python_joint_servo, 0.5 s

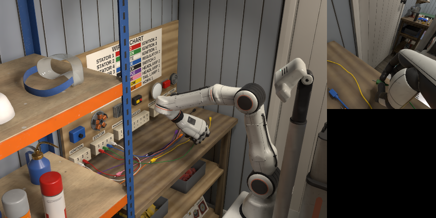R joints -1 11 104 -71 119 136, 470 -158 42, 14 -40 -90, -95 -32 -1, 0, tips 23 53 154, 26 80 157, 9 64 89, -14 61 80, -31 59 72. Torso joints 277. Base. Camera -291 1284 1011, 50 -74 -45, -83 -56 1
arm.servo_j([-0.012, 0.186, 1.817, -1.238, 2.076, 2.370])
arm.gripper.move(0.000)
arm.move_thumb(0.023, 0.053, 0.154)
arm.move_index(0.026, 0.080, 0.157)
arm.move_middle(0.009, 0.064, 0.089)
arm.move_ring(-0.014, 0.061, 0.080)
arm.move_little(-0.031, 0.059, 0.072)
torso.move(0.277)
base.move(0.000, 0.000, 0.000)

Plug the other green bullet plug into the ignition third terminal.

arm.servo_j([-0.307, 0.051, 1.868, -1.232, 2.088, 2.339])
arm.move_thumb(0.028, 0.073, 0.144)
arm.move_index(0.031, 0.059, 0.144)
arm.move_ring(-0.014, 0.062, 0.080)
